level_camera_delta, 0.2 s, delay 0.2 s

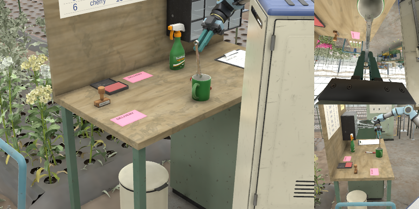R 165 613 1790, -52 60 -61, 76 0 -65, 12. Camera 1695, 0 43 90, 100 0 0

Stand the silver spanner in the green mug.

R503567505495500504488
